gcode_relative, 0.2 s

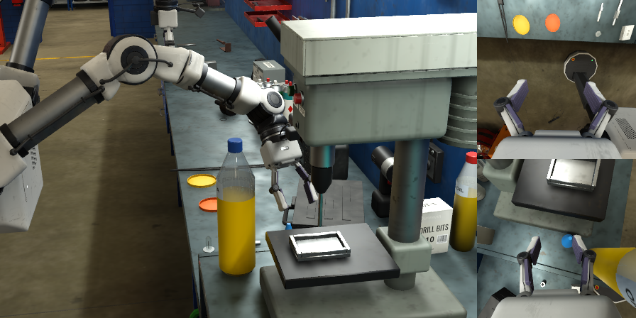R 707 -217 330, 20 -60 -77, -96 -26 -5, 58. L 482 431 507, 0 0 -100, 0 -100 0, 96. Camera 416 -1383 909, 13 92 -37, 99 -15 -2

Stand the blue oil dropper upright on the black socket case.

T1 G91 G1 X-16.8 Y2.0 Z-14.5 A-0.5 B1.1 C-7.0 S57.8
T2 G91 G1 X0.1 Y-0.1 Z0.0
